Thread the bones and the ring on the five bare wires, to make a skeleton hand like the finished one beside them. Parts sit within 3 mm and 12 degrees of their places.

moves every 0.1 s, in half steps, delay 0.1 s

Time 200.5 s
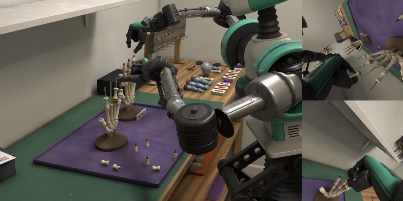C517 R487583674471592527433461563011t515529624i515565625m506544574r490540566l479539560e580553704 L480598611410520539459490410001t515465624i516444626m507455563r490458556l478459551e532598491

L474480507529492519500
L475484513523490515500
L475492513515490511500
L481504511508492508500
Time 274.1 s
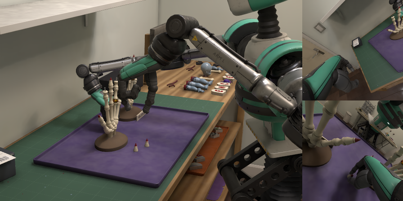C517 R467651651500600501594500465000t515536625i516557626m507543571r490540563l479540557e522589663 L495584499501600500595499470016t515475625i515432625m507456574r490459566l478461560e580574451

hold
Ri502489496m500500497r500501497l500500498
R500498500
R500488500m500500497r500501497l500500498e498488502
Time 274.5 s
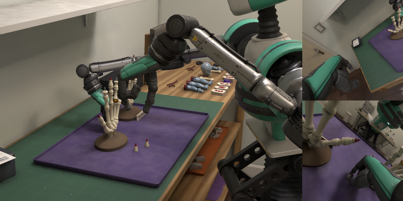C517 R467651651500600501594500465000t515536625i516557626m507544567r490540560l479540554e522589663 L495584499501600500595499470016t515475625i515432625m507456574r490459566l478461560e580574451

R502474500e501482512
R504450498498506500500t502511497m500500497r500501498l500501498
R508434496496512500500
R510432497492522504500
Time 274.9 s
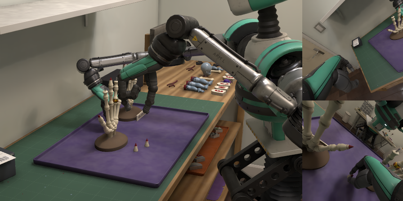C517 R468642650500600500592500462000t515536625i516557626m507544564r490541557l478541552e524585668 L495584499501600500595499470016t515475625i515432625m507456574r490459566l478461560e580574451

R512442499488532505500m500501499r500501499l500501499
R512444499484536503500
R512438499480536501500
R510432505480536499500
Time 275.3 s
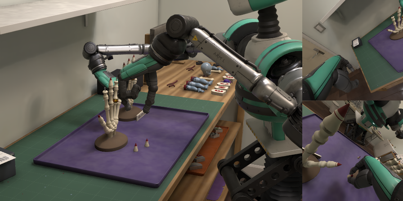C517 R470630649496599490581498442000t515536625i516557626m507545563r490542556l478542551e530583678 L495584499501600500595499470016t515475625i515432625m507456574r490459566l478461560e580574451

R509430512480536497500e530484540
R507428514480536499500e534482540
R509428510480536499500e538484540
R519426485476532499500
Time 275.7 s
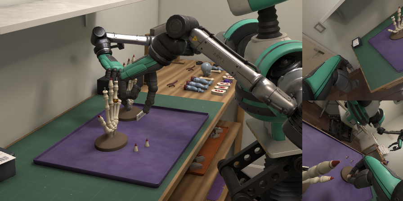C517 R472615651492597478564488424000t515536625i516557626m507545563r490542556l478542551e537580687 L495584499501600500595499470016t515475625i515432625m507456574r490459566l478461560e580574451

R532430462472528497500
R540438454474526497500
R538452460478524497500
R525478471486516499500
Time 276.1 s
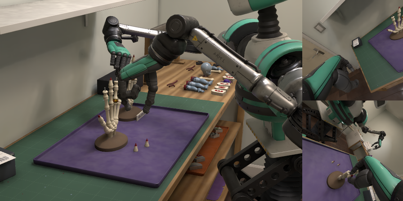C517 R479602643488593464548473416000t515536625i516557626m507545563r490542556l478542551e548579695 L495584499501600500595499470016t515475625i515432625m507456574r490459566l478461560e580574451

R511500479492510498500
R503508490
hold
R500500500
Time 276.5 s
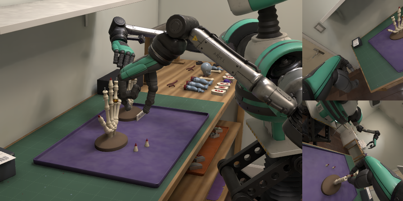C517 R480603640487591461544470415000t515536625i516557626m507545563r490542556l478542551e551580697 L495584499501600500595499470016t515475625i515432625m507456574r490459566l478461560e580574451

L502498500
hold
R500502498
R498506496500498498500
R498510494
